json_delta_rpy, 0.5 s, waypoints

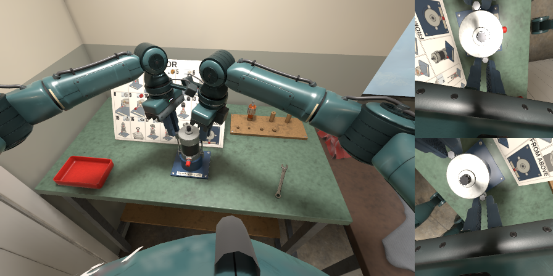R 504 58 1005, 5 14 -99, 93 -38 -1, 11. L 512 152 1004, -6 -14 -99, -93 38 1, 11. Base. Head 6 46. Camera 109 9 1397, 69 7 -72, 11 -99 0

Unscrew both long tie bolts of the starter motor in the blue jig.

{"right": {"position": {"x": 7.2, "y": -0.4, "z": -0.9}, "rotation": {"roll": 0.0, "pitch": 0.2, "yaw": 38.1}, "grip": 0.05}, "left": {"position": {"x": -7.2, "y": 0.0, "z": -0.9}, "rotation": {"roll": 0.2, "pitch": -0.5, "yaw": 38.5}, "grip": 0.05}, "head": {"pan": 0.0, "tilt": -0.2}}
